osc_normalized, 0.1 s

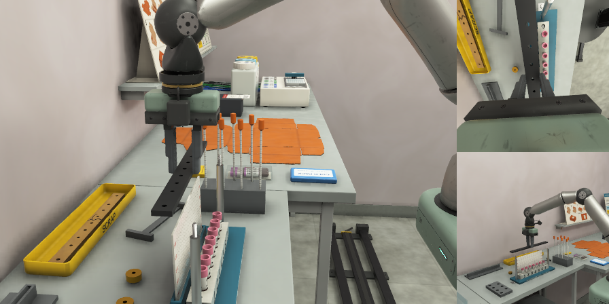R 591 183 194, 0 0 -100, -100 0 0, 28. Camera 451 895 442, 9 -95 -30, -100 -9 0

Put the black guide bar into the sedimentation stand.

[-0.072, 0.022, -0.010, 0.000, 0.000, 0.000, 0.68]
